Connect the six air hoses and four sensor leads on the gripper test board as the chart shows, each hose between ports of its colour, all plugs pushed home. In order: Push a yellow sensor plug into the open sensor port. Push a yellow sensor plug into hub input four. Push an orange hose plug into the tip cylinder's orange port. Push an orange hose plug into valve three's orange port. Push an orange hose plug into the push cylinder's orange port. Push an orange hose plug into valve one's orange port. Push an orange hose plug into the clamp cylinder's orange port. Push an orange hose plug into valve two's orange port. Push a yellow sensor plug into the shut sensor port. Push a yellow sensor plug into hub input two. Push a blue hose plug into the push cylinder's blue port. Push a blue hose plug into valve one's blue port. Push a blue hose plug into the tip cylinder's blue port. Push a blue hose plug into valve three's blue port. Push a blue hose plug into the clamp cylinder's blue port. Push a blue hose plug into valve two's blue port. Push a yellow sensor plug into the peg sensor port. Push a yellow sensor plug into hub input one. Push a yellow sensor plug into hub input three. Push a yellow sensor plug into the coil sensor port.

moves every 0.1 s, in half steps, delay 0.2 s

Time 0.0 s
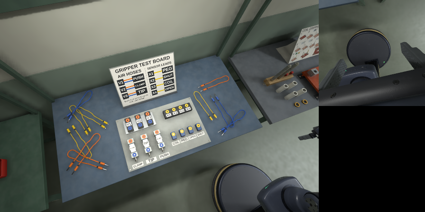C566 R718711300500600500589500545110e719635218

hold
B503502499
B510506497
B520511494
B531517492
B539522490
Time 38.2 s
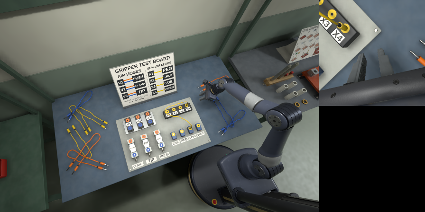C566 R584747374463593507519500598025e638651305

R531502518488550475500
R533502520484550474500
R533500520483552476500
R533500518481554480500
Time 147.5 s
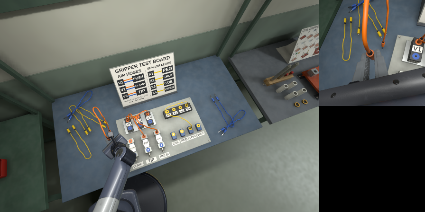C566 R445713293447571545565500576012e455635192

R581588517
R550586509
R521578503
R504558499
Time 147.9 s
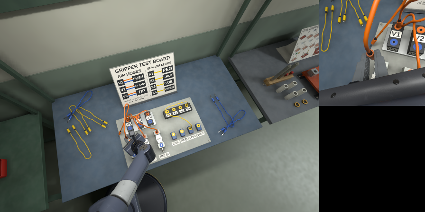C566 R464730298447572545565500576012e463637211

R500538500
R500518498
R500506498
hold
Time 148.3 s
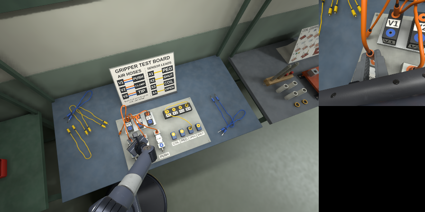C566 R465742298447572545565500576012e469639220

hold
hold
hold
R498498500
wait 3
R498502498
R498506498500500502500
R496510499502500502500
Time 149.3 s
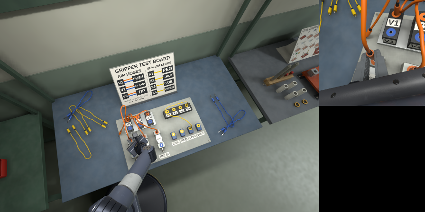C566 R465742298447572545565500576012e469640220

R498510498
R500510498
R500510498
R500510500
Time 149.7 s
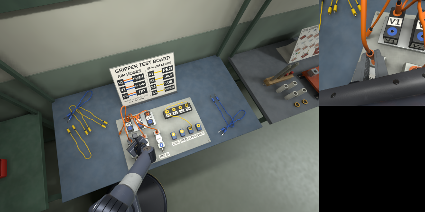C566 R464744298447571546565500576012e469640222

R500510500
R500512500
R500510498
hold
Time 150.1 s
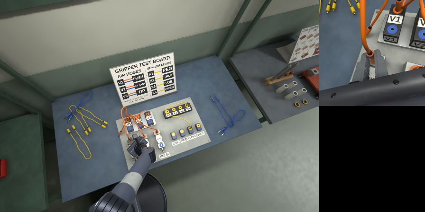C566 R464746298447571546565500576012e470641223

hold
hold
hold
R500506498
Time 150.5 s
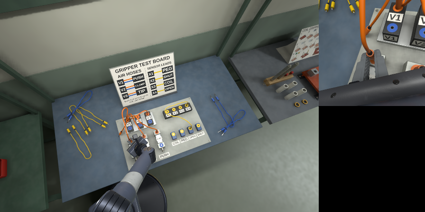C566 R464747298447571546565500576012e471641224

R500514498
R500518498
R500520498
R500518498
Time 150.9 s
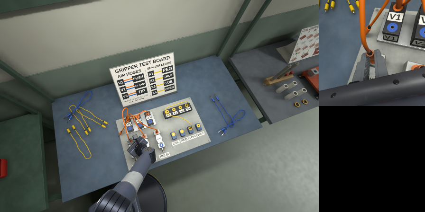C566 R464748298447571546565499576012e471641225

R498522498
R498528498
R498526498
R498518498
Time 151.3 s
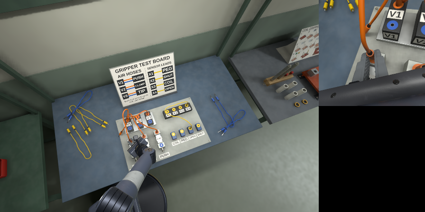C566 R464751298446570547565499576012e473642227

hold
hold
R498508498
R498504498496498499512
hold
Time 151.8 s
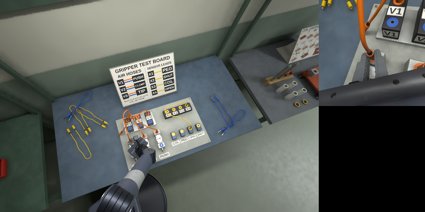C566 R464753298446570547565499576012e473643229

hold
R500498500
hold
hold
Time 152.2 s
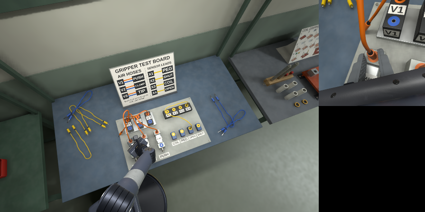C566 R464753298446571545564500576024e473643229

hold
R513484490
R525466480
R538450466500502498500
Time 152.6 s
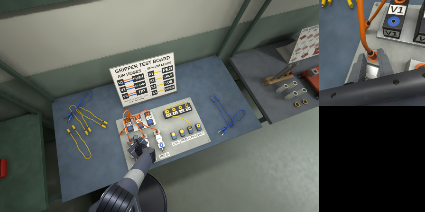C566 R464753298446571545564500576024e473643229

R541444458497506496500
R528452454488516488500
R512468454477526479500
R502478459475530477500
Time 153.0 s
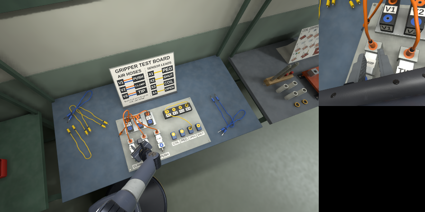C566 R472742290450573546567500574024e470639218

R499486468477528481500
R498490474477526483500
R498490474476524485500
R494488475476524487500
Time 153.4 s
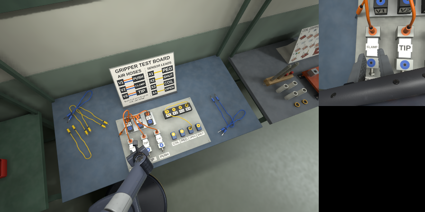C566 R473738282472587540582500558024e459635202

R491488479476524487500
R486488486474524488500
R481490495472526490500
R478492503471530492500
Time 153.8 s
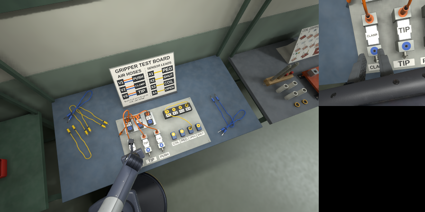C566 R471735277488596527591500542024e455635194

R476494514469534492500
R469496527473542496500
R465496537482550499500
R464498547490556499500
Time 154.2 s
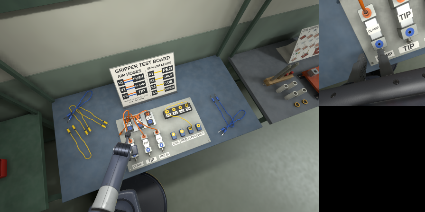C566 R467733278499600507598500519024e457635200

R463500554496558501500
R463500556500558502500
R463500556502560502500
R463504556504562499500
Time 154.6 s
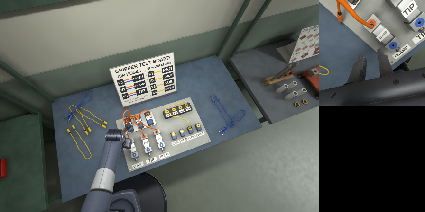C566 R458733289500600500597500477024e456637213

R464508558504560499500
R464516562502558500500
R464528560502552500500
R472546544502534500500
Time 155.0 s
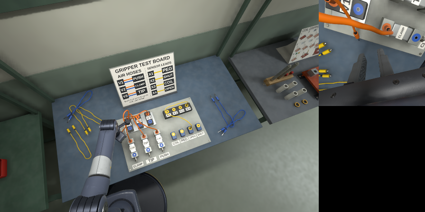C566 R450734302501600502577500436024e455640224

R485556524
R495550511500502500500
R500534502
R502516498
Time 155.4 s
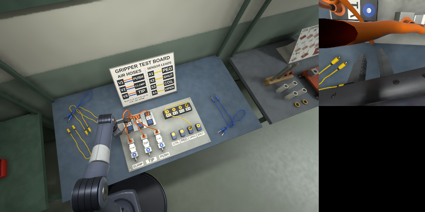C566 R445745310502600501562500422024e452645236

R502504498
hold
hold
hold
hold
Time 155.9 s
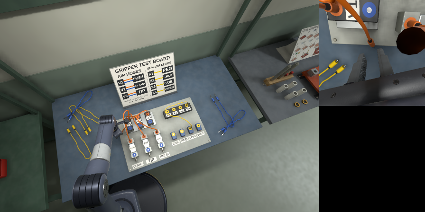C566 R445748310502600501562500422024e451646239

R502498498
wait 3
R502512500498506498500
R502526500495512495500
R502536500491518493500
R502540500489522493500
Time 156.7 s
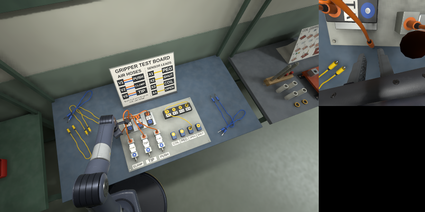C566 R445750310503600500560498420024e451646239

R504540501491514495500
R507532503
R508522503
R508512503
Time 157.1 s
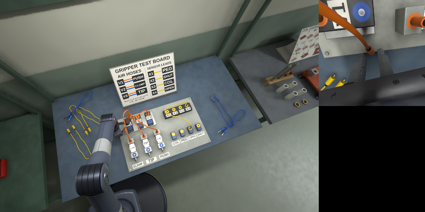C566 R446758311507600493550490414024e450651247

R506504501
hold
hold
R502500498500500500475
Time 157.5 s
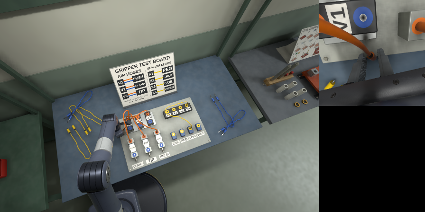C566 R447761312507600493550491414024e450652249

hold
hold
hold
hold
hold
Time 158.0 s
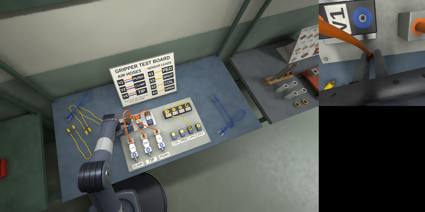C566 R447761312507600493550491414013e450652249

R502480502
R505456505
R503434508
R500418514502504498500
R488408526509514489500
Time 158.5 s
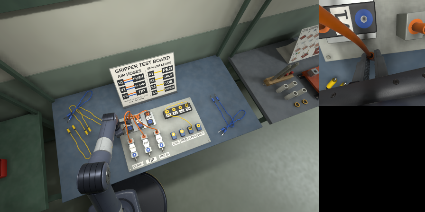C566 R448756312507600493550491414012e451651247

R479402537513524480500
R493400549516532471500
R518408558516536467500
R547416562515538464500
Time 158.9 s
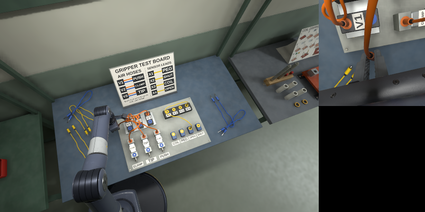C566 R445737318514599498540492409012e449648242

R569434561513538462500
R574474564509540462500
R570520565507540461500
R568558541503534463500
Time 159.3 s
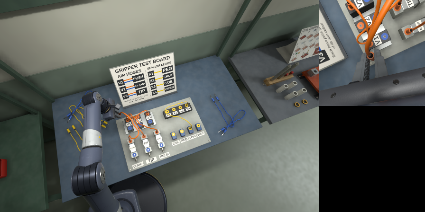C566 R454718331539592501511496401012e446653249

R570576510502528469500
R561572491502518484500
R544560486
R527546488500500498500
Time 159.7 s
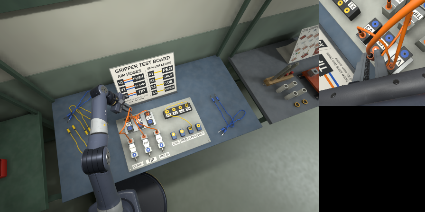C566 R469728340560579490484500401012e446666264

R509532495
R500516498
R500504498
hold
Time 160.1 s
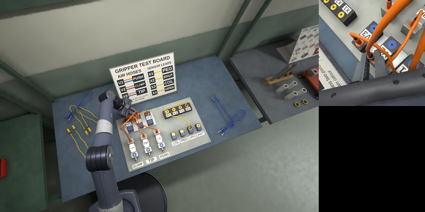C566 R475738338562577489481501402012e448668265

hold
hold
hold
R502502498498500498500
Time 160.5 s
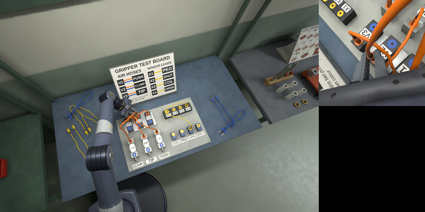C566 R475739338562578489482501402012e448668266

R504506497497500496500
R504510499499500496500
R502510498
R500510498
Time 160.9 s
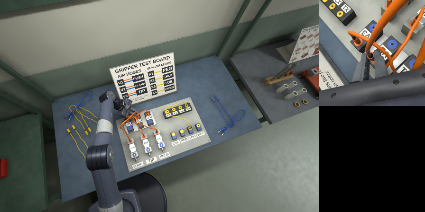C566 R475740338564576488481500402012e448669266

R500508498
R502510498
R502510498
R502510498
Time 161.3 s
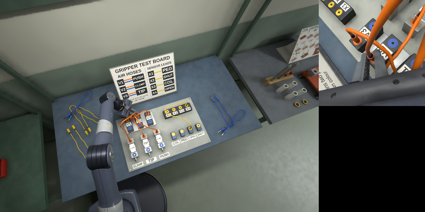C566 R475743338564576488482500402012e447670267

hold
hold
hold
R504506497
R504512497
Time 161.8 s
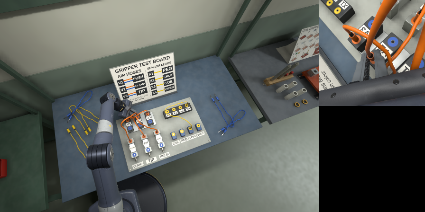C566 R475744338564576488482500402012e447670267

R503518495
R503520495
R504518497
R506522497
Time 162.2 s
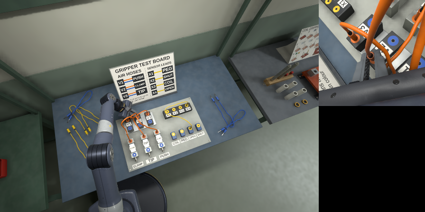C566 R475746338564576489482501402012e447671268

R506528497
R506530497498500500500
R506522497
hold
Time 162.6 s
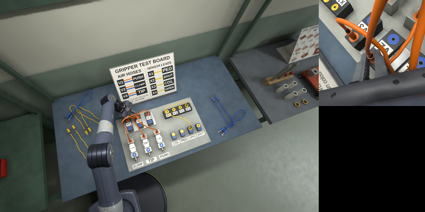C566 R475749338564576488482500402012e447672269

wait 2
R505506495
R505502495500500500512
R505500495
hold
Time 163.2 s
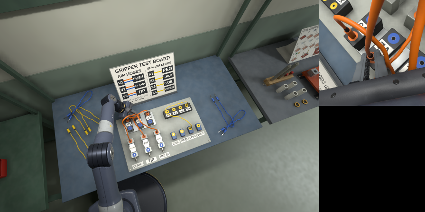C566 R475749338564576488482500402012e447672269

hold
R498496500
R490488501
R482476503
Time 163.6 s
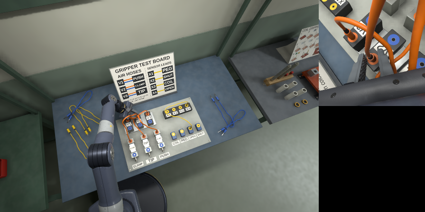C566 R476750338564576488481500402024e447672269

R470462504
R460452506
R451440509
R447434510
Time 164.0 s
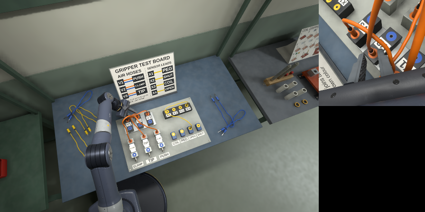C566 R470743339564576488482500402024e445672268

R445432510
R447436508
R456446506
R466458505
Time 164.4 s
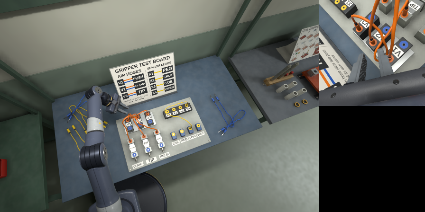C566 R458729342564576488482500402024e440672267

R476470503
R484480502
R494490501
hold
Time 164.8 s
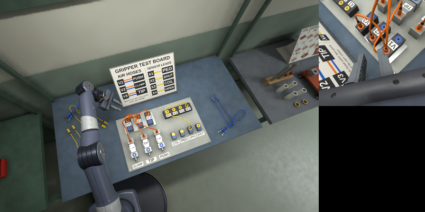C566 R451721343564576488482500402024e436675268

R502498498
hold
R502500498
R502512498
R502526498
R502540498
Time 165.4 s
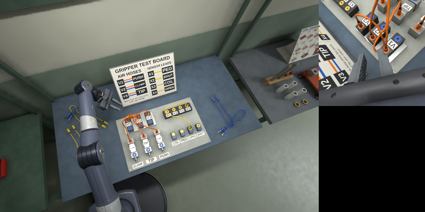C566 R451720343564576488482500402024e436675269

R502544498
R500536498
R500522498
R502510500
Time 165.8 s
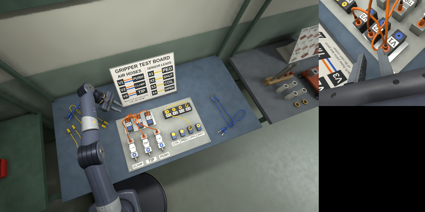C566 R451728343564576488481500402024e436676269

R502502500
hold
hold
B500497500
